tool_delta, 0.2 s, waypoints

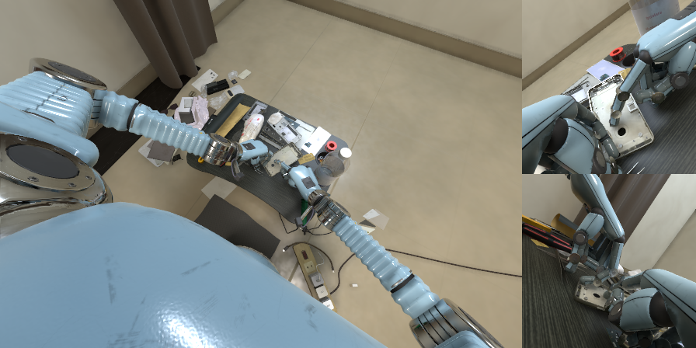R 103 654 239, -18 97 15, -35 -21 91, 0, tips 34 119 86, 32 167 127, 6 63 69, -9 58 62, -21 58 56. L 0 634 287, -4 97 -22, -77 -17 -61, 0, tips 16 -75 126, 20 -105 128, 1 -69 81, -12 -63 72, -22 -61 63. Camera 926, 0 93 36, 100 0 0

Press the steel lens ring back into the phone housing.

R496491514508498502500t500500501i496481510m500500500r500500501l501500500 L497498501500500500501t500500500i498503499m500499502r500500500l502500500
